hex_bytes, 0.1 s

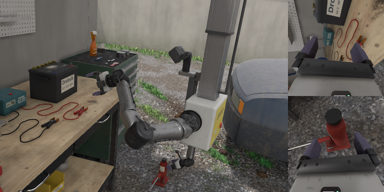R 360 1323 2043, -75 50 44, 51 0 86, 94. L -227 458 1403, -86 37 36, 37 93 -6, 94. Base. Camera 1514, 3 33 94, 100 -10 0

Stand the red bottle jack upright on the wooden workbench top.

7FA8047EA81A8237F2000800800800800800800000800800800
